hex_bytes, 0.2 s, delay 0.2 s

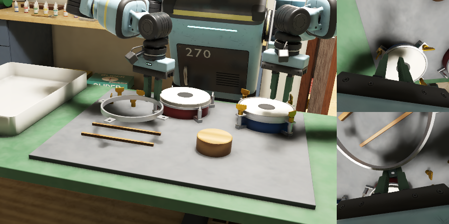R -26 406 1117, -1 100 1, -86 -1 52, 20. L 324 364 1066, 0 100 1, -83 0 56, 24. Base. Camera 489, 2 37 93, 100 -5 0

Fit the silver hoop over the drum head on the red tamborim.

60180C7F8809814582FFF800800800800800800C72800800800
